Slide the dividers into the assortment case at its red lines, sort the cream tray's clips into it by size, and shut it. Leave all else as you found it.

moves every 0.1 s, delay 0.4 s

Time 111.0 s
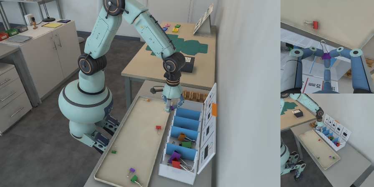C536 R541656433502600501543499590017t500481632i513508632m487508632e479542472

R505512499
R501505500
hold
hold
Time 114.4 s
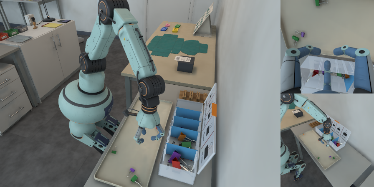C536 R505658386493599493567510574037t500473633i523513632m477514633e475548453

R467510471498505502500
R473508477498504502500
R485504488498503501500
hold
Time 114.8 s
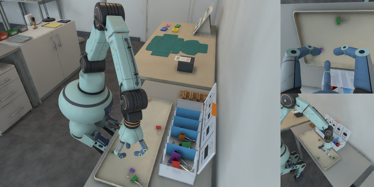C536 R488663371489599491573514567037t500473633i523513632m477514633e471551444

R500500500
hold
hold
R503500501
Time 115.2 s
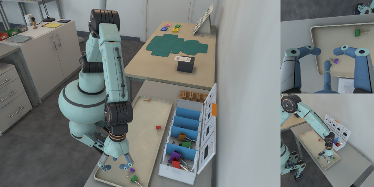C536 R476666362487599490577516561037t500473633i523513632m477514633e468555437

R504500501
R503500500
hold
hold
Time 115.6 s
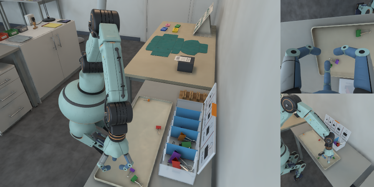C536 R476666362487599489577517561037t500473633i523513632m477514633e468555437

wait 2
R510496513501502499500
R521493527501504498500
R529490536501505498500
R531489539501506498500
